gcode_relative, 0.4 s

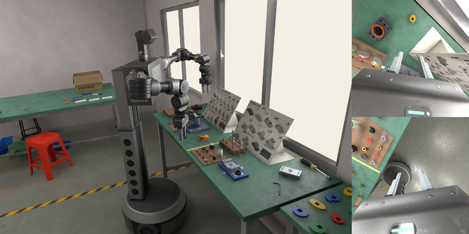R 364 -432 218, 0 0 -100, -17 -98 0, 41. L 440 506 212, 4 2 -100, 80 -60 2, 40. Base. Camera 582 -1637 810, -19 91 -36, 98 17 -7

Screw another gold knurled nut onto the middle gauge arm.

T2 G91 G1 X9.4 Y14.4 Z0.3 A-1.1 B-1.3 C27.6 S39.7
